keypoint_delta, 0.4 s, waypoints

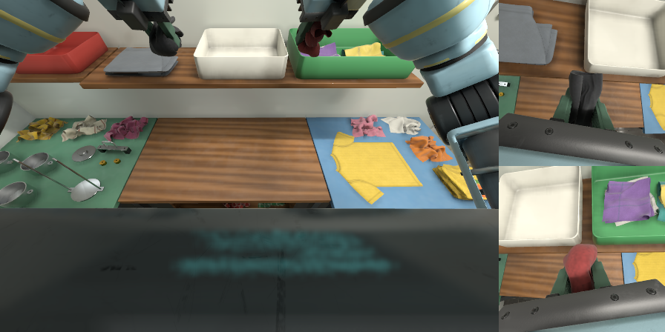R 139 146 486, -12 81 58, 98 0 21, 27. L -192 144 466, 9 83 55, 99 -1 -16, 29. Base. Head 0 54. Camera 1434, 0 81 58, 100 0 0

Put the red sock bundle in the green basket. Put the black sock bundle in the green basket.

R500500500504500501496500499 L500500500496500501504500499 B507489493 E500500
